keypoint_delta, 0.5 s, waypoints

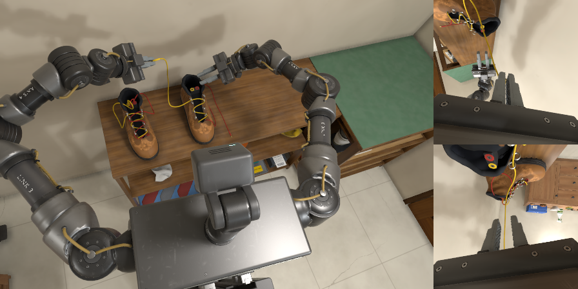R 36 903 709, -87 45 -22, 38 30 -88, 20. L -140 748 641, 54 56 63, -34 -54 77, 4. Base. Camera 1196, 9 90 43, 99 -10 0

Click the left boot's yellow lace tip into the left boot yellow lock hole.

R452485502498493487499487486 L494608541555468468554455471 B500500500
